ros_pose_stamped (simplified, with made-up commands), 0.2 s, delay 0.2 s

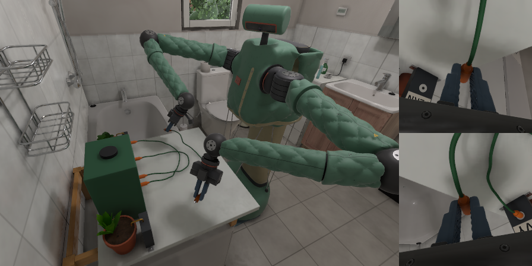R 604 -12 888, 45 -23 -86, 56 82 8, 14. L 623 465 887, 42 28 -86, -59 81 -2, 14. Base. Camera 826 881 1511, -35 -74 -58, -91 40 3
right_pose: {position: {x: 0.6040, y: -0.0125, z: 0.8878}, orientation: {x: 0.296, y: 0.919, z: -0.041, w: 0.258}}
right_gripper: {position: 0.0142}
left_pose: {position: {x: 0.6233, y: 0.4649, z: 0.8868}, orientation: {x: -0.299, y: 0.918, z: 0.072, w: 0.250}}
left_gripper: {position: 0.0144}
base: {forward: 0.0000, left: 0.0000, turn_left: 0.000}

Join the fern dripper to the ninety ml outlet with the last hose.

right_pose: {position: {x: 0.6442, y: 0.0944, z: 0.8866}, orientation: {x: 0.239, y: 0.930, z: 0.057, w: 0.275}}
right_gripper: {position: 0.0000}
left_pose: {position: {x: 0.6581, y: 0.4731, z: 0.8861}, orientation: {x: -0.227, y: 0.938, z: 0.031, w: 0.262}}
left_gripper: {position: 0.0002}
